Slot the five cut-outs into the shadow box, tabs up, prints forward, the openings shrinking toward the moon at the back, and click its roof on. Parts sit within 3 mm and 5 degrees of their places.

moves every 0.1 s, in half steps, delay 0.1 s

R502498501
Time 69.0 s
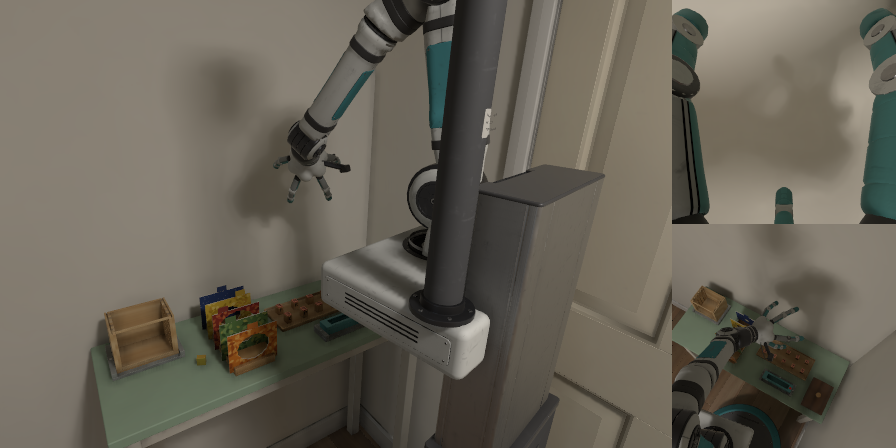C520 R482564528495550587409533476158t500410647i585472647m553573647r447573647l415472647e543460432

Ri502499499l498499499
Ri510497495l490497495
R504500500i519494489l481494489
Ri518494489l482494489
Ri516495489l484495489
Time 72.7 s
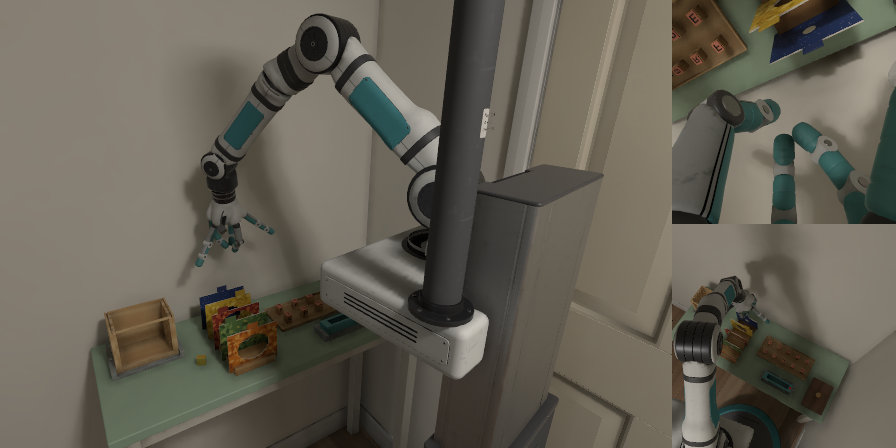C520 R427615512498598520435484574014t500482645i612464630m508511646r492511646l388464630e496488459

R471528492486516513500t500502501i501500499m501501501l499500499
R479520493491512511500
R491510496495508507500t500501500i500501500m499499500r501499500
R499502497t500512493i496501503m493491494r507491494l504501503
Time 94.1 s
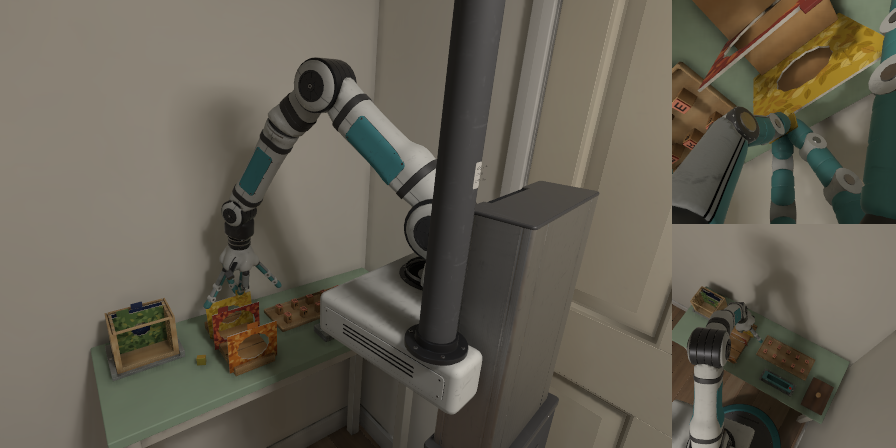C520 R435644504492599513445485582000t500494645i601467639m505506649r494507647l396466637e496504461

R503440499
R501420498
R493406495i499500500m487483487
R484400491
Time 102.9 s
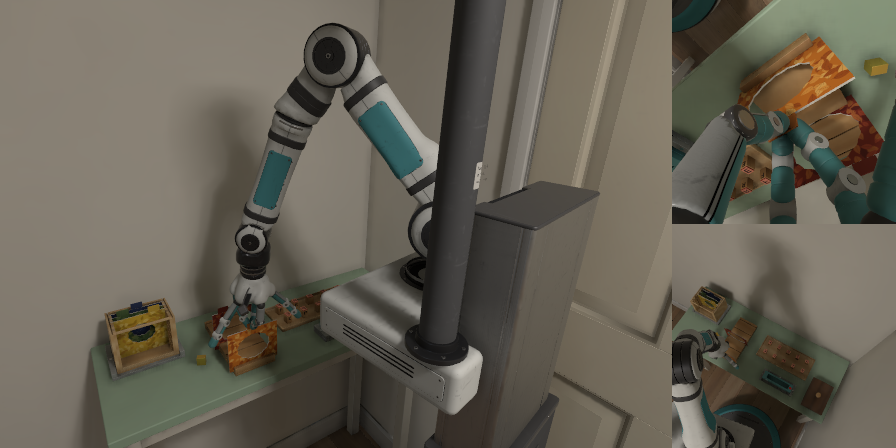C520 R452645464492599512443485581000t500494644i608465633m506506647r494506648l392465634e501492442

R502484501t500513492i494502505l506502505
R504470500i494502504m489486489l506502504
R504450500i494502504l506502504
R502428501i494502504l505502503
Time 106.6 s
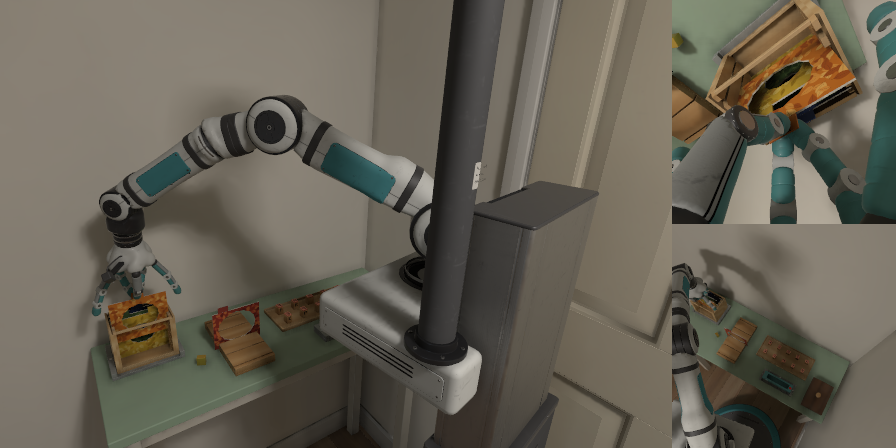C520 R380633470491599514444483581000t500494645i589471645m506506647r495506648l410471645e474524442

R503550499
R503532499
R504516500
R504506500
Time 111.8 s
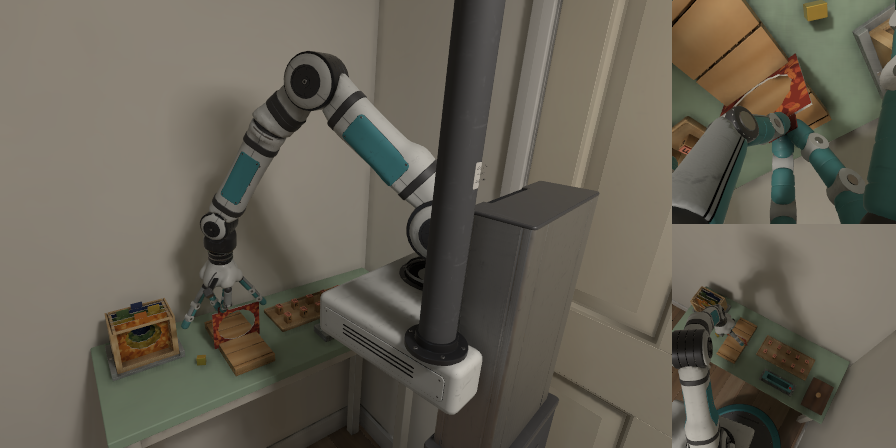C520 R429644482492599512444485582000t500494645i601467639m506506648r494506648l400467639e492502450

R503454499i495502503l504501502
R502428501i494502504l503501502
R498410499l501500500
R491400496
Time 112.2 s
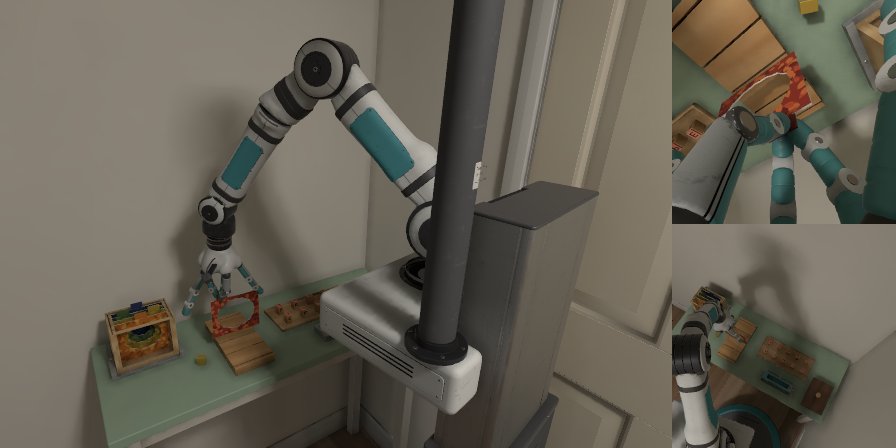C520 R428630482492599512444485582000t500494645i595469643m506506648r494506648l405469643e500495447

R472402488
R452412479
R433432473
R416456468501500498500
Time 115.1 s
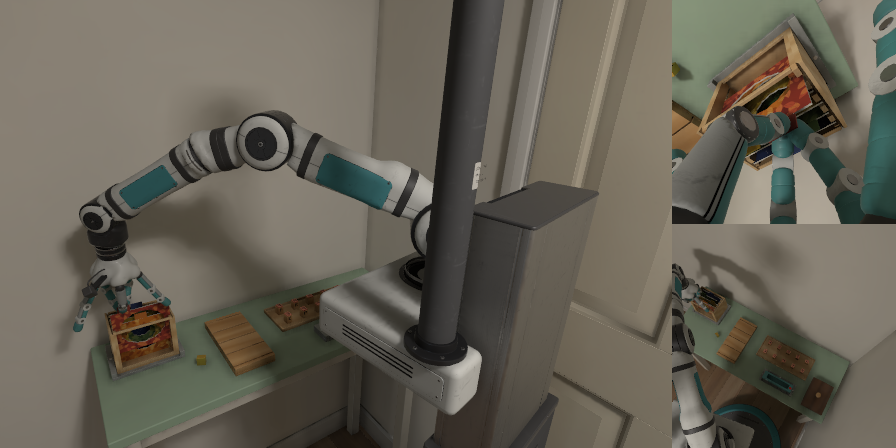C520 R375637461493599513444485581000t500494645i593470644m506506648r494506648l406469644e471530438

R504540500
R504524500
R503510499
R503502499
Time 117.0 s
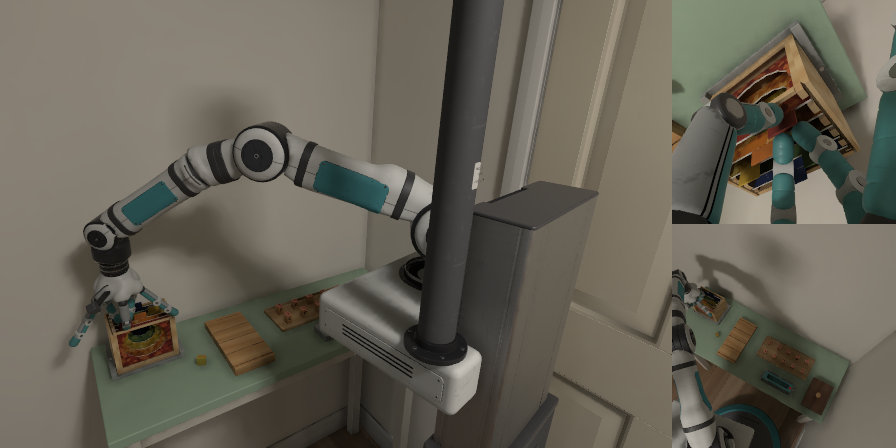C520 R375641461493599513444485581015t500483647i609465633m509512647r491512647l392465633e470532438

R543454521502510512500t500493500i504499496m504507499r496507499
R567462531503516519500t500491500i503499497m506509500r494509500
R582484538501518522500t500491499i504499496m507510500r493510500l498499498
R588500543503522523500i504499496
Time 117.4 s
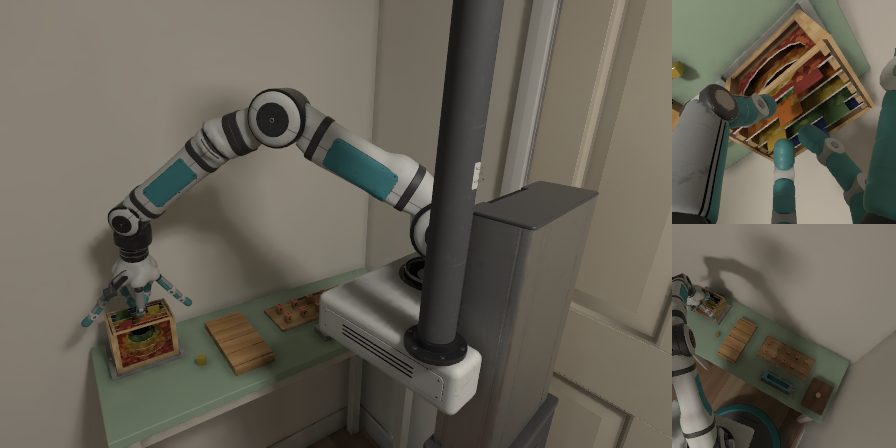C520 R387635467482597516455477586033t500474647i610464632m514519646r486519646l391465633e480514440

R592504544502524525500m504505500r496505500
R597504544502522525500l496499496
R598506545502522520500i502499498m501501500r499501500
R597506544499524513500
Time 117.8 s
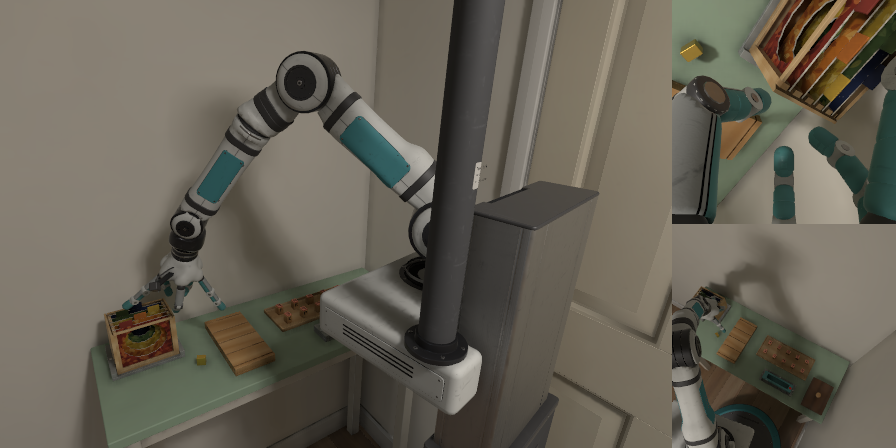C520 R408636478468592522476469592044t500470646i610464631m518524647r482524646l391465633e492501444

R595506543495524502500l498499498
R594506545493524495500i503499497
R595504548492524492500
R595504548493522495500l496499496
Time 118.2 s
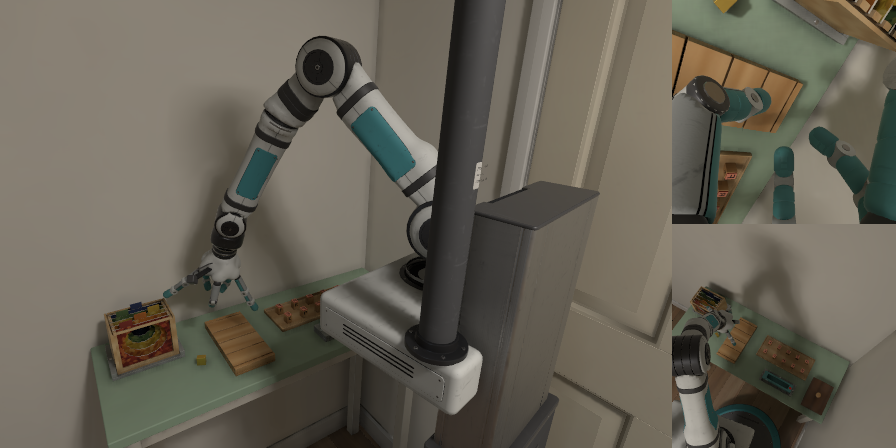C520 R428637488473593523493474596044t500470646i611464631m518524647r482524646l392465634e500496449

R595504548493524495500
R596506546493524495500
R593504547493524495500l498499498
R593504547495524496500
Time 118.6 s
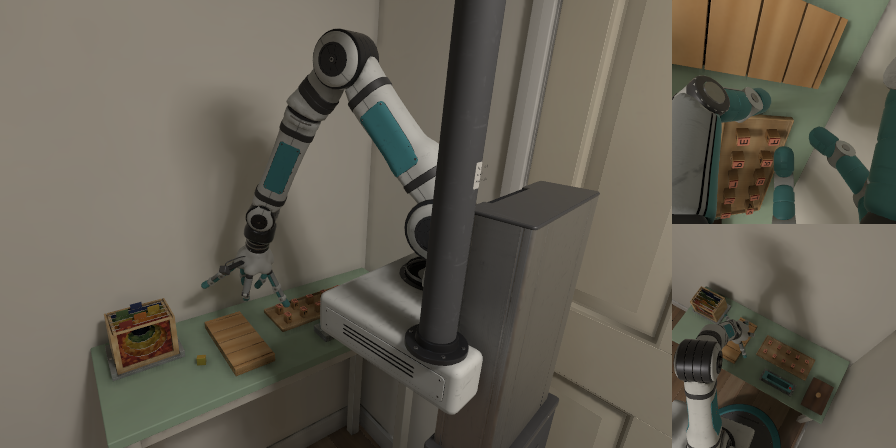C520 R449639498479595523510479597044t500470646i611464631m518524647r482524646l392465633e507493454

R593504547495524496500
R595504548494524498500
R595504548494524498500
R596504546496524498500
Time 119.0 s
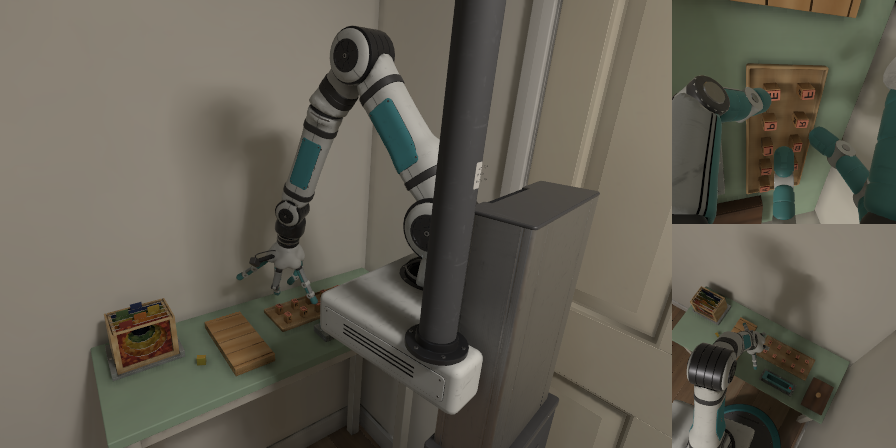C520 R470641508485597522527483595044t500470646i611464631m518524647r482524646l392465634e515491460

R593504547498524499500
R595504548498524499500
R595504548498524499500
R595504548498524499500
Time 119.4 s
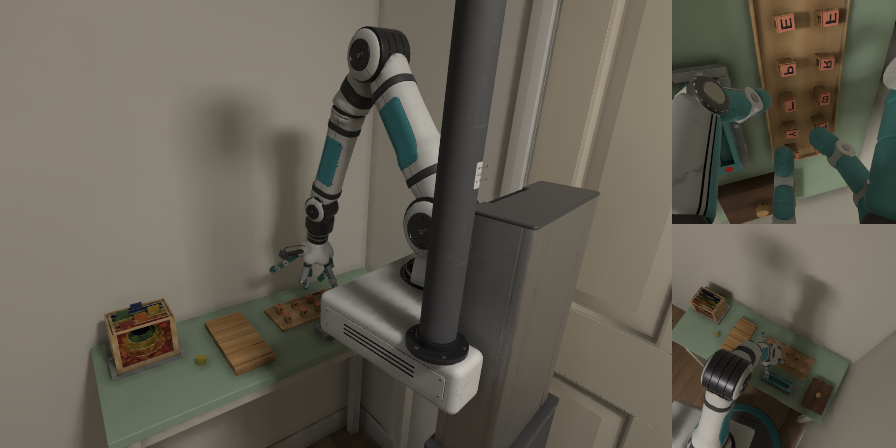C520 R491642518489597522544485588044t500470646i611464631m518524647r482524646l392465634e524490467

R595504548498524499500
R595504548498524499500
R595504548498524499500
R595504548496524498500
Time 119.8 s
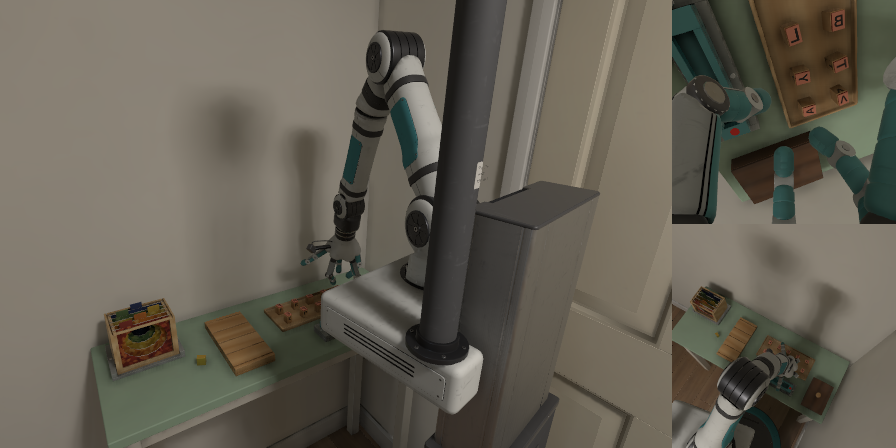C520 R512644529493597522560486579044t500470646i611464631m518524647r482524646l392465634e533491473

R595504548494524498500
R593506547492524499500
R592506544486524498500
R590510543479524498500
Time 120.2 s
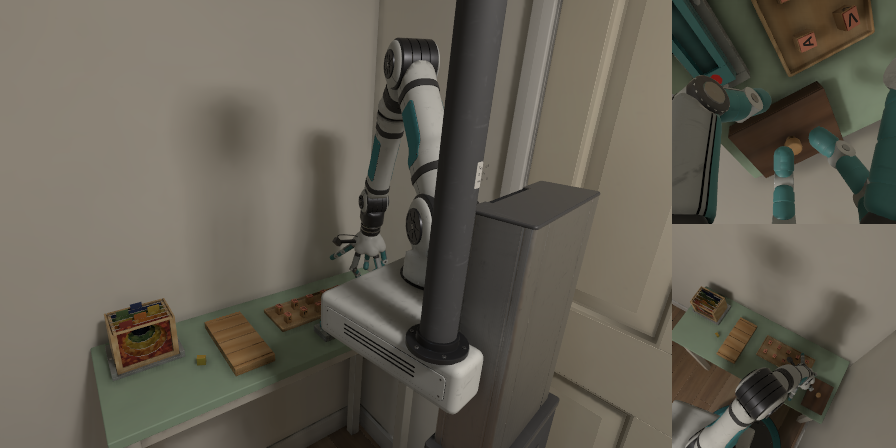C520 R532645539497599515573492568044t500470646i611464631m518524647r482524646l392465634e542495480

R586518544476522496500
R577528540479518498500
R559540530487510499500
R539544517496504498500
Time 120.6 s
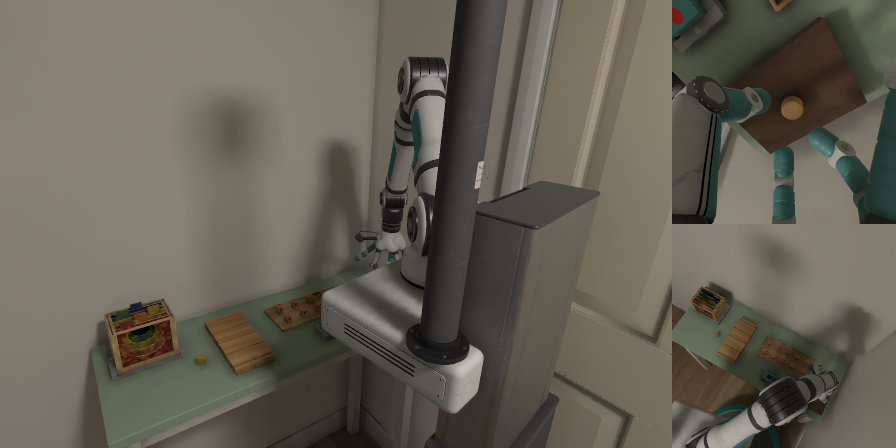C520 R549652547499600500581501558044t500470646i611464631m518524647r482524646l392465634e550504491

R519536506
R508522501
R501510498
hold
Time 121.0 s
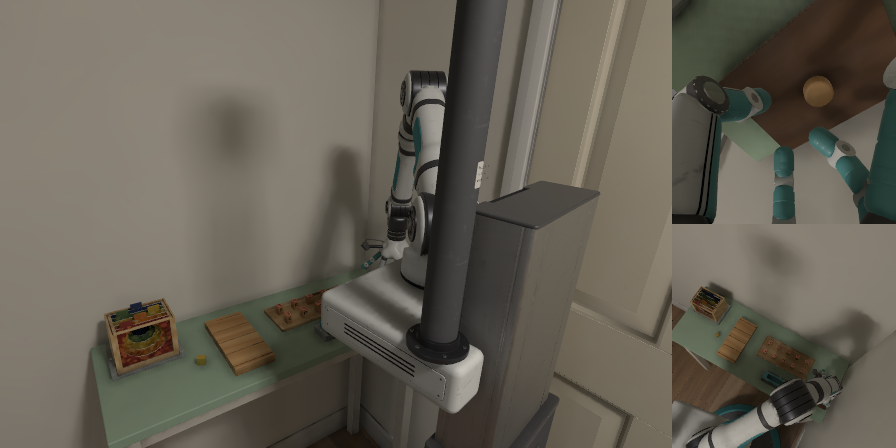C520 R552658549500600500582500558044t500470646i611464631m518524647r482524646l392465634e552509495

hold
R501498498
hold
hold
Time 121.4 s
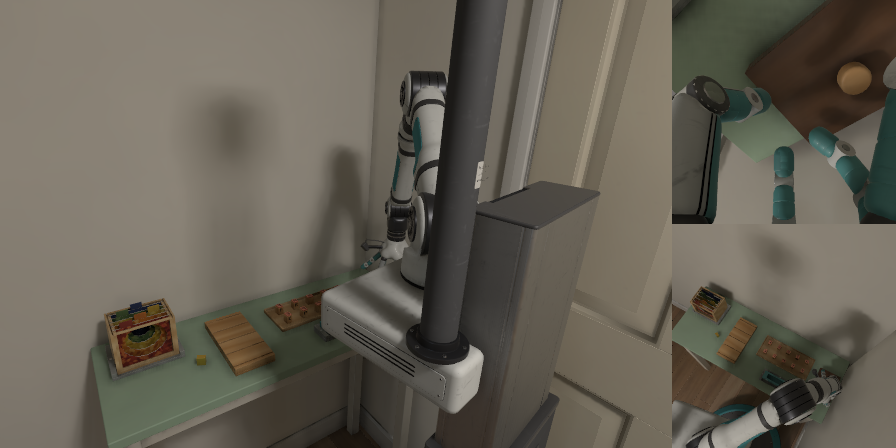C520 R552658549500600500582500558044t500470646i611464631m518524647r482524646l392465634e552509495

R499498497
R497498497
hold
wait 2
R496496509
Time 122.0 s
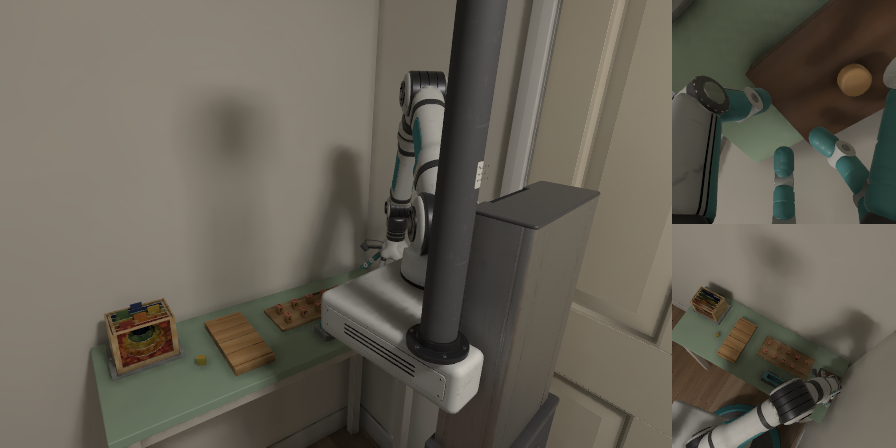C520 R551658549500600500582500558044t500470646i611464631m518524647r482524646l392465634e551509495

R490494522500498500500
R482494536
R478496547500496500500
R478498547
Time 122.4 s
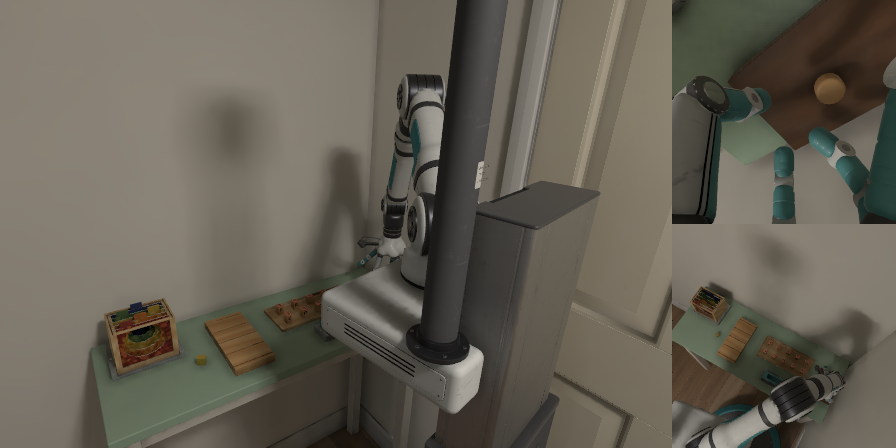C520 R548657557500600500581500559044t500470646i611464631m518524647r482524646l392465634e549512497

R482502538501498503500
R486502527
R490502518
R496500509
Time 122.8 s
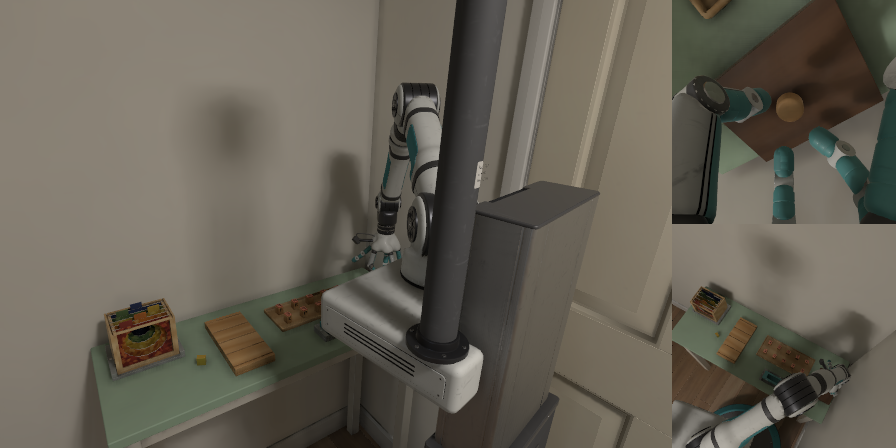C520 R544658564499600500580501560044t500470646i611464631m518524647r482524646l392465634e548516500

hold
hold
R501508498501498498500
R501520498
R499528497
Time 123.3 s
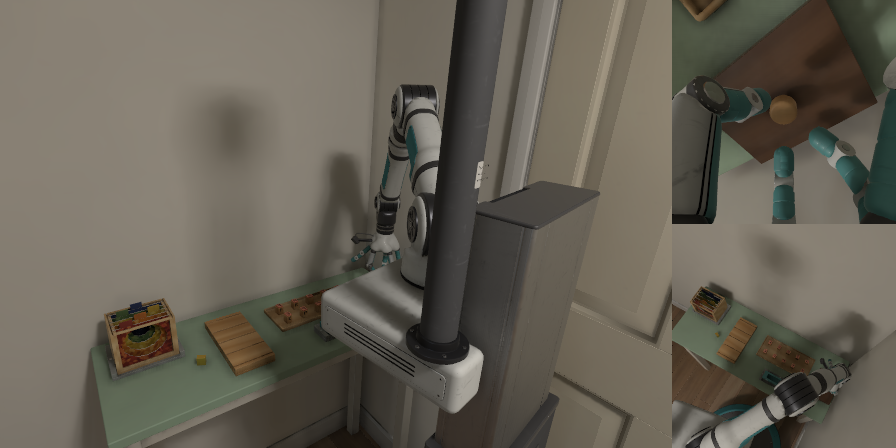C520 R544660564500600500580500560044t500470646i611464631m518524647r482524646l392465634e548518501

R501530498t500501500i502499498m499499500r501499500l495498495
R501524498t500504500m497496500r503496500
R501516498
R499508497t500504500m497496500r503496500l496499496
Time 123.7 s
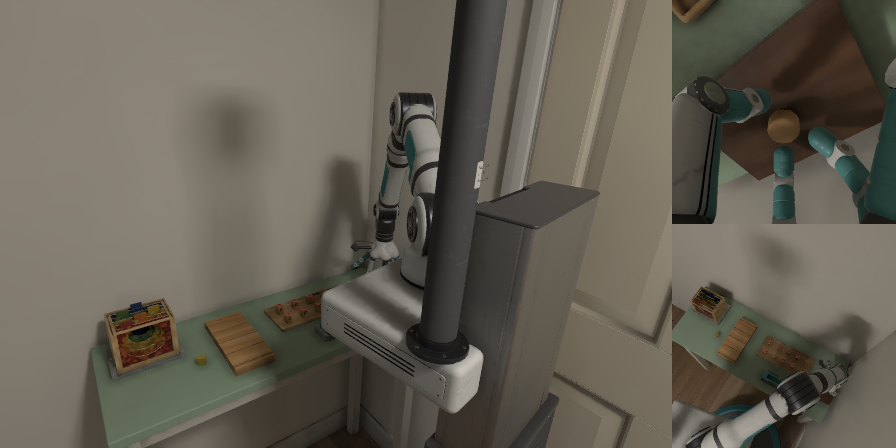C520 R544666564500600500580500560039t500472646i612463630m516522647r484522647l391464633e548522503

R499502497t500504500m497496500r503496500
Rt500504500m497496500r503496500
Rt500504500m497496500r503496500
R501498498t500504500m497496500r503496500
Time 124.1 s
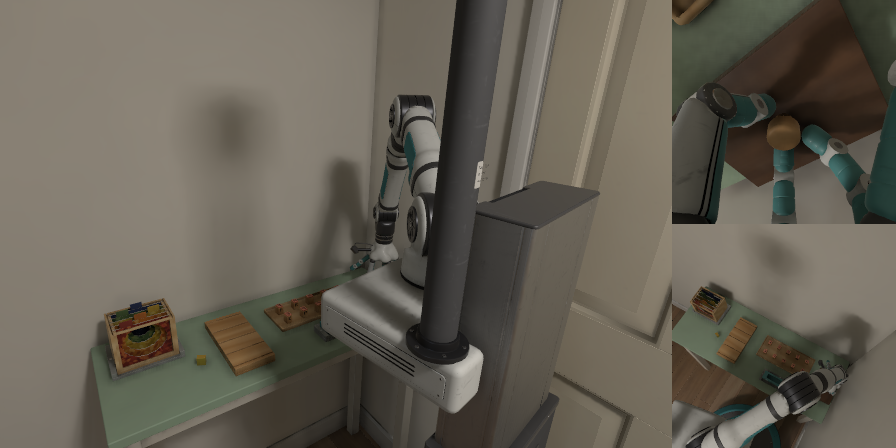C520 R544667564500600500580500560029t500477646i613463629m513518647r487518647l391465633e547522503

Rt500504500m497496500r503496500
Rt500504500m497495500r500500499
Rt500501500m499499499r501498499
Rt500512493i498501502m493490493r508489493l498499498
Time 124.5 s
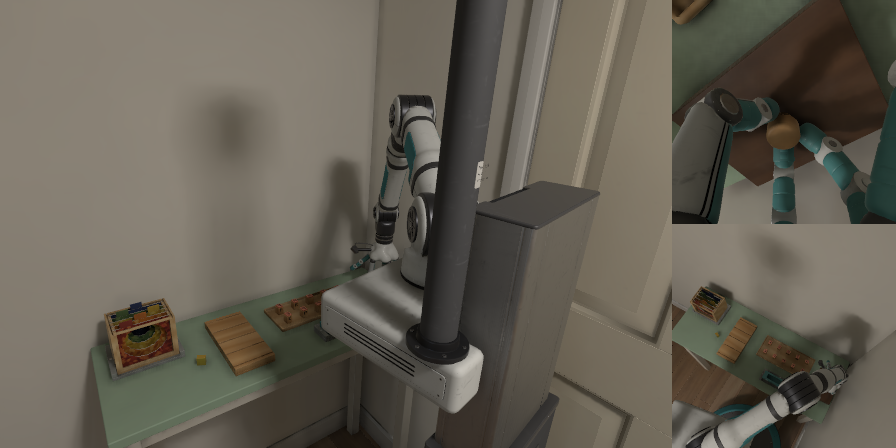C520 R544667564500600500580500560023t500480647i613463629m511515648r488516647l391465633e547522503

Rt500521486i495502505m488483487r513482488l501500501
Rt500522485i493503506m487483487r513482487l504501503
R501484498i493502506l506502504
R501466498t500521487i494502505l506502504
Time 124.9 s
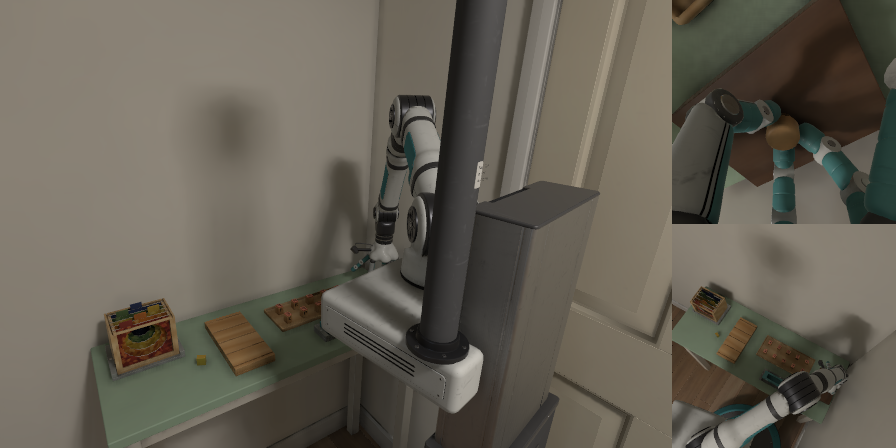C520 R544666564500600500580500560020t500482645i607466635m510514646r489515646l395466636e547521503

R501442498i494502505l506502504
R500422496t500522486i494502505m487482487r514481487l506502504
R495406496t500525483i496501503m485480484r515479484l506502504
R490400493t500527481m483478482r517477482l507502504
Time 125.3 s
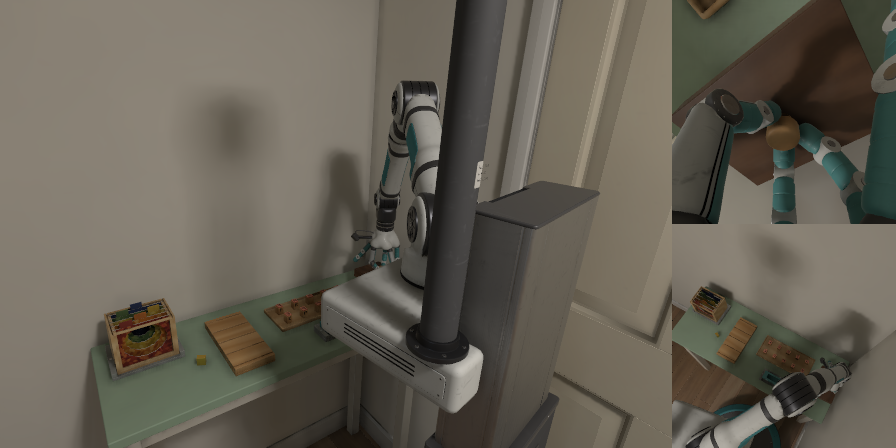C520 R544650564500600500580500560019t500482645i601467640m510514646r489515646l402468641e548511496

R478400486t500529479m483477481r517476480l506502504
R462406477l505502503
R443426466l504502502
R427448458l501501500
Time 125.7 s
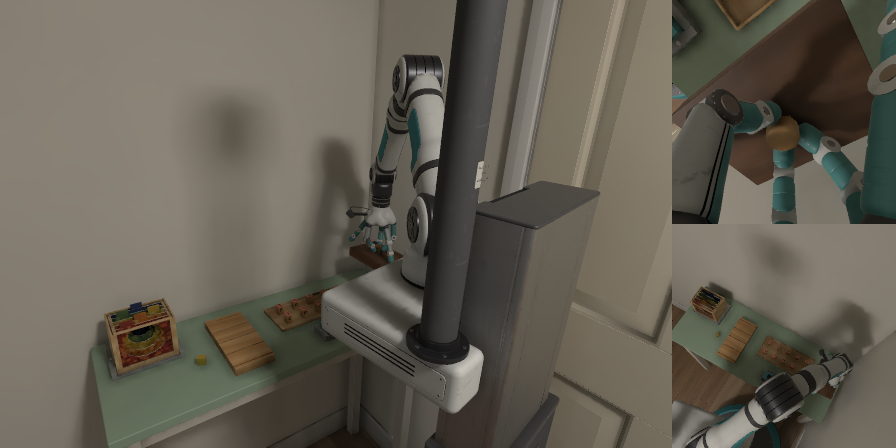C520 R535630559500600501580500560019t500482645i600467640m510514646r489515646l408470644e544498485

R417470451l501500500
R411488449l502500500
R409498448498496499500
R409500448500488500500
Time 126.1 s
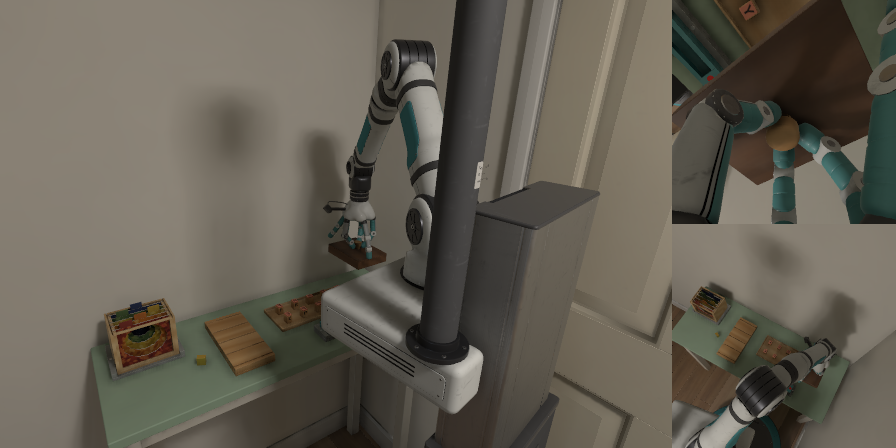C520 R516627548501600500579499561019t500482645i600467640m510514646r489515646l411471645e536494478

R411498449499478502500
R411498449499472502500
R410500450499468502500
R410500450500468500500
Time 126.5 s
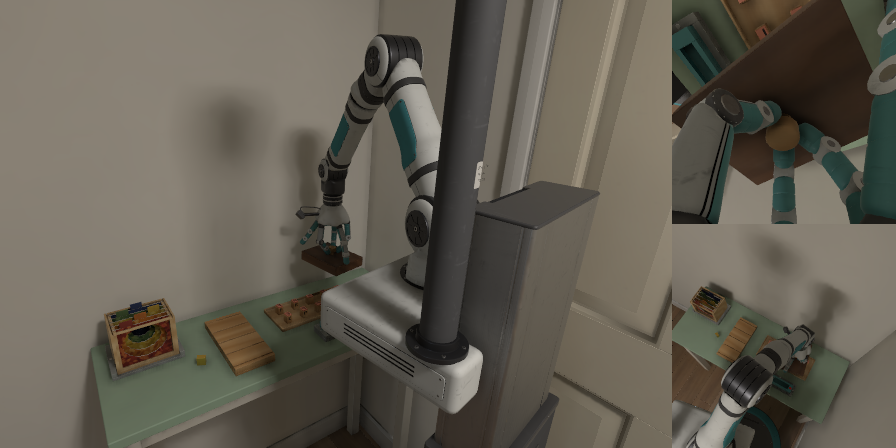C520 R495627537501600500565499576019t500482645i600467640m510514646r489515646l411471645e528493473

R411500449500468500500
R411500449499468502500
R413500449499468502500
R412500451499468502500
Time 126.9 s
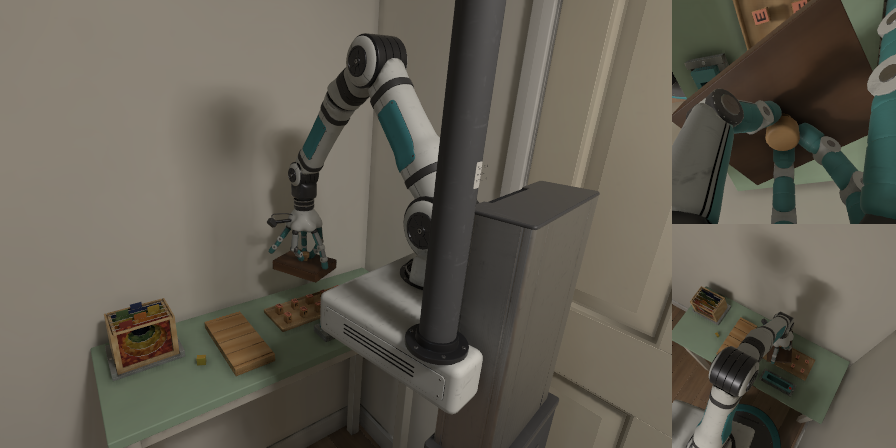C520 R475628526501600500544499590019t500482645i600467640m510514646r489515646l411471645e519493468

R410500450499468502500
R411500449499468502500m482478481
R413498449499468502500
R413498449499468502500
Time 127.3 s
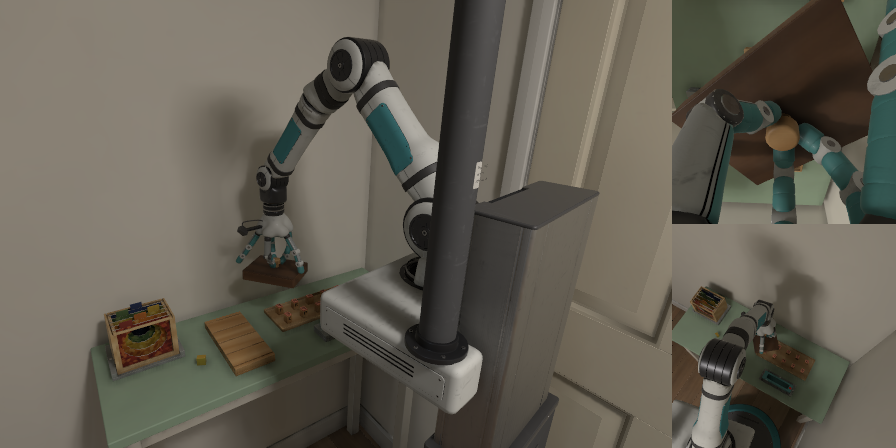C520 R454628515501600500521500598019t500482645i600467640m510514646r489515646l411471645e509496464

R412500451499468502500
R412500451500468500500
R413498449500468500500
R413498449499468502500
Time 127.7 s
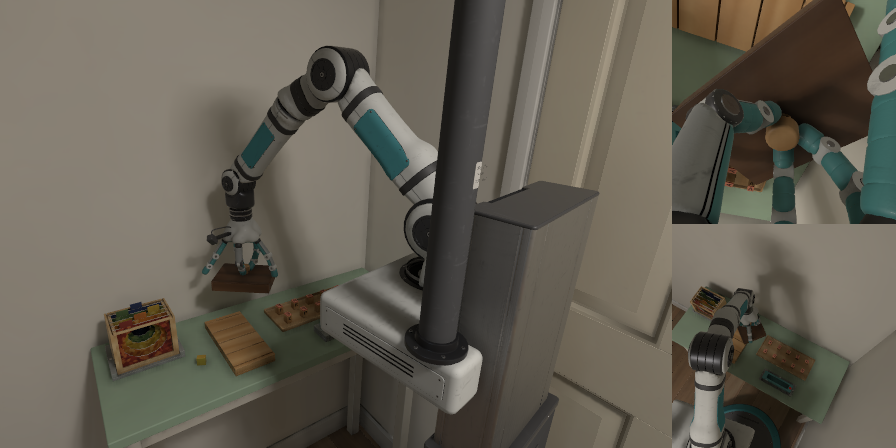C520 R434628504501600501496499600019t500482645i600467640m510514646r489515646l411471645e499501460

R412500451499468502500
R412500451499468502500
R412500451499470502500
R412498451499470502500
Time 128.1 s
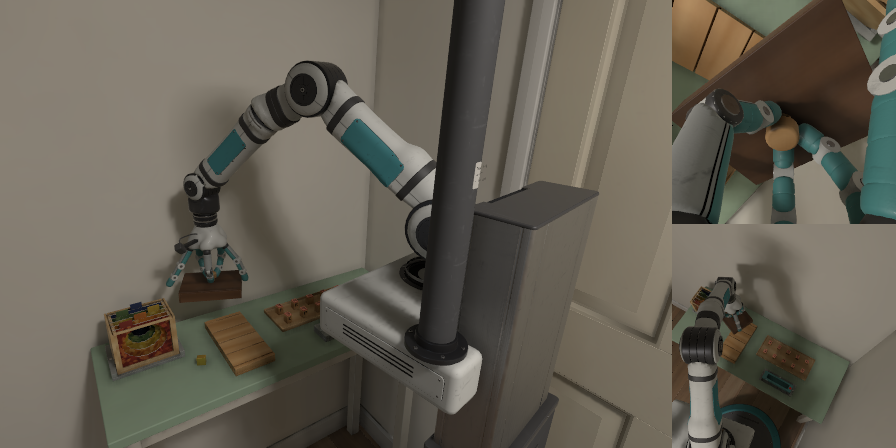C520 R414629493500600500472500596019t500482645i600467640m510514646r489515646l411471645e489508456

R413498449499468502500
R413498449499468502500
R412500451499468502500
R416500453499470502500
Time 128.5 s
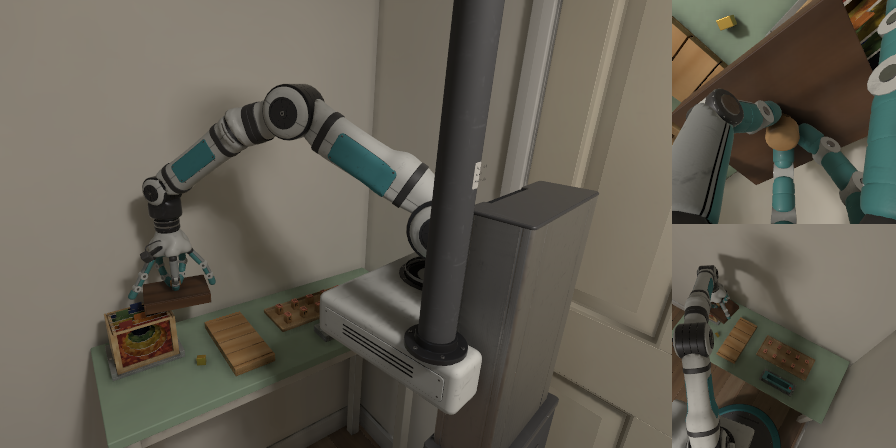C520 R393629482500600500449500586019t500482645i600467640m510514646r489514646l411471645e479520451

R427498458500482500500
R441498466
R458498475
R474496484
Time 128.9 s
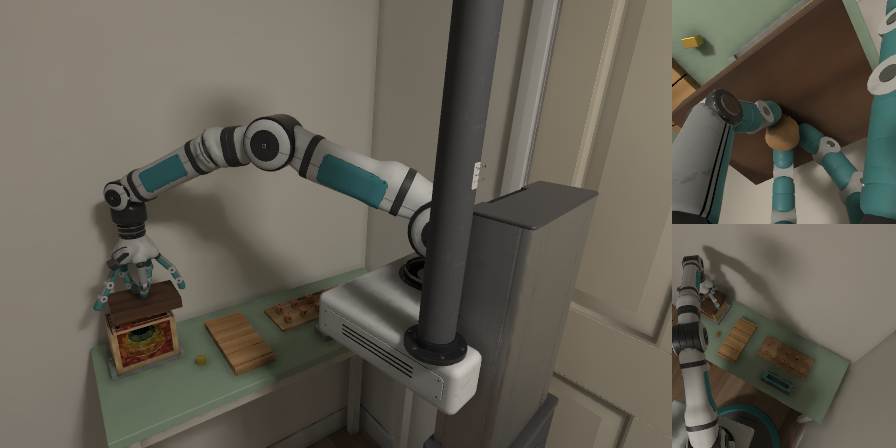C520 R379630474501600500442501581019t500482645i600467640m510514646r489514646l411471645e472533448

R488496493
hold
hold
R504496500499500502500
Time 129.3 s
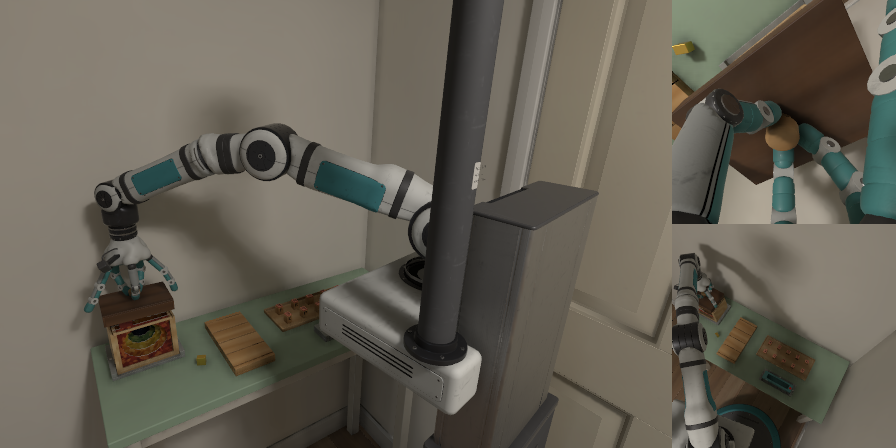C520 R377630473501600500442500582019t500482645i600467640m510514646r489514646l411471645e471535447

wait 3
Rt499528480r519476480
R504496502
R506496502
hold
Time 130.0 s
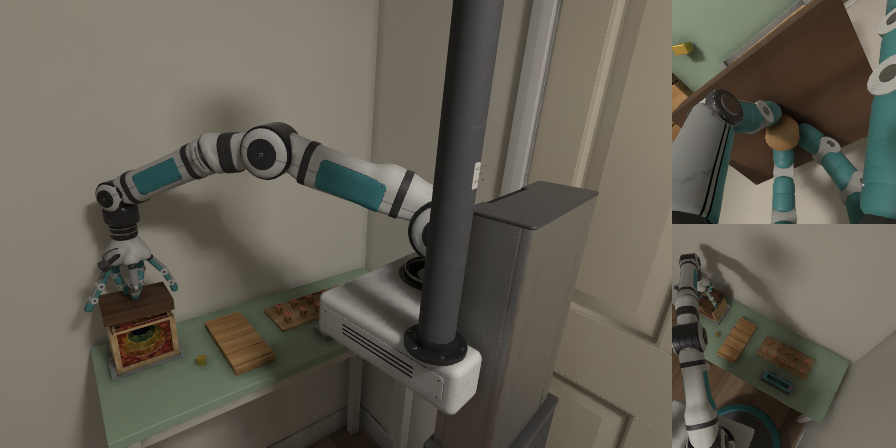C520 R377630473500600500442500582019t500482645i600467640m510514646r489515646l411471645e471534447

hold
hold
R502506494510498502500
R502516490519498502500
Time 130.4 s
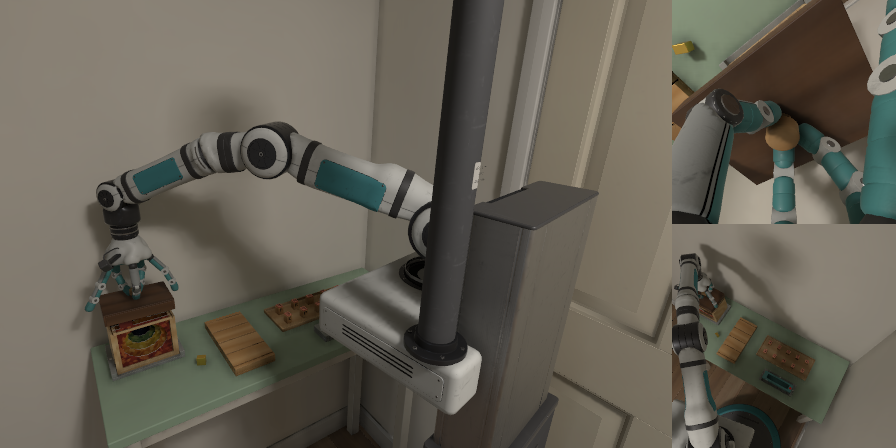C520 R377630473500600502442498581019t500482645i600467640m510514646r489515646l411471645e471534446

R502520490517498501500
R502520494
R503516499504500502500
R504508502
